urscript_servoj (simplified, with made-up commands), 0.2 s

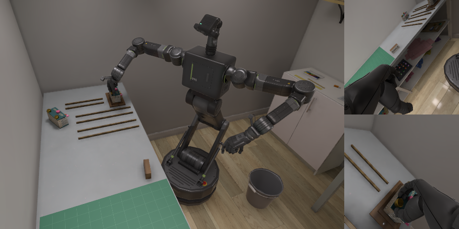R joints 63 89 -80 106 55 -96 129, 303 -583 921, 0 1 -100, -30 -95 -1, 30, tips 15 24 125, 23 69 125, 7 69 125, -10 39 64, -21 39 58. L joints 43 100 -59 118 115 -42 -44, 328 377 967, 0 0 -100, -64 77 0, 52, tips 15 -1 124, 15 -93 125, 6 -44 74, -9 -40 66, -21 -39 60. Torso joints 337. Base. Camera 1196 576 1811, -66 -45 -61, -60 80 6
right: servoj([1.0912, 1.5457, -1.3891, 1.8466, 0.9635, -1.6708, 2.2447])
right: rq_move(175)
right: set_thumb([0.015, 0.024, 0.125])
right: set_index([0.023, 0.069, 0.125])
right: set_middle([0.007, 0.069, 0.125])
right: set_ring([-0.010, 0.039, 0.064])
right: set_little([-0.021, 0.039, 0.058])
left: servoj([0.7546, 1.7439, -1.0273, 2.0621, 2.0038, -0.7371, -0.7692])
left: rq_move(116)
left: set_thumb([0.015, -0.001, 0.124])
left: set_index([0.015, -0.093, 0.125])
left: set_middle([0.006, -0.044, 0.074])
left: set_ring([-0.009, -0.040, 0.066])
left: set_little([-0.021, -0.039, 0.060])
set_torso([0.337])
set_base([0.000, 0.000, 0.0000])

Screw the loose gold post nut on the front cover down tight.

right: servoj([1.0456, 1.6756, -1.4064, 1.9746, 0.8381, -1.4032, 1.9536])
right: set_thumb([0.015, 0.023, 0.125])
right: set_ring([-0.010, 0.040, 0.065])
right: set_little([-0.021, 0.039, 0.059])
left: set_thumb([0.015, 0.000, 0.124])
set_base([0.000, 0.000, -0.0002])
